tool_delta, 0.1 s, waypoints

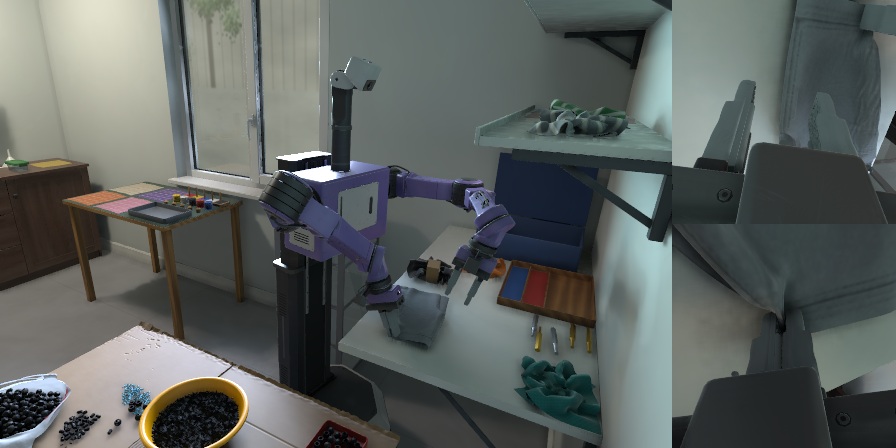R 168 634 947, 31 93 -18, 81 -36 -46, 5. L 328 516 939, -32 95 -3, -83 -26 50, 42. Base. Camera 651, 1 33 94, 100 -2 0

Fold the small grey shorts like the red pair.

R499499503502500500501 L501500501500500500500 B500500499
